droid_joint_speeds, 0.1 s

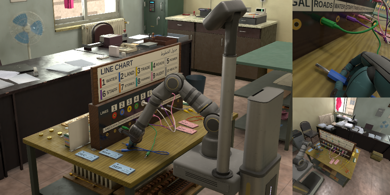R joints -9 46 14 106 89 -50 4, 543 55 -1, 49 9 -87, 18 -98 0, 2, tips 14 28 89, 15 49 91, 6 36 60. Torso joints 553. Base. Camera -730 1518 942, 59 -74 -32, -79 -62 -1

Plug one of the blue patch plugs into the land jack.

[0.02, -0.16, 0.10, 0.01, 0.26, -0.08, -0.25, 1.00, 0.000, 0.000, 0.000, 0.000, 0.000, 0.000, 0.000, 0.001, -0.016, 0.000, 0.000, 0.000, 0.00]
